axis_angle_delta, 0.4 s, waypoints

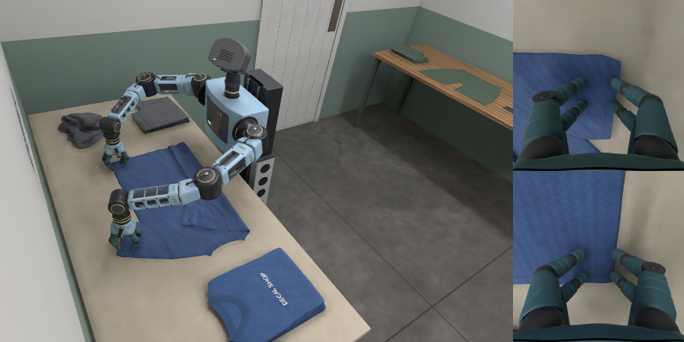R 507 -237 16, 0 0 -100, 100 2 0, 32, tips 19 -24 131, 19 24 131, -19 25 131, -19 -23 131. L 609 232 17, 1 0 -100, 87 -50 0, 32, tips 19 24 131, 19 -24 131, -19 -24 131, -19 24 131. Base. Camera 769 1155 1148, -48 -60 -64, -84 54 12

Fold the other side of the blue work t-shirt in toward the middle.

right position: 0.0 -0.1 -0.3; rotation: -0.95 -0.14 -0.27 0.1; gripper: 0.0; thumb: 0.0 2.1 -0.8; index: 0.0 -3.2 -1.4; middle: 0.0 -3.2 -1.4; ring: 0.0 3.1 -1.4
left position: 0.0 0.0 -0.3; rotation: 0.20 0.98 0.05 0.2; gripper: 0.0; thumb: 0.0 -2.0 -0.8; index: 0.0 3.0 -1.2; middle: 0.0 2.9 -1.2; ring: 0.0 -2.9 -1.2
base: 0.0 0.0 0.0
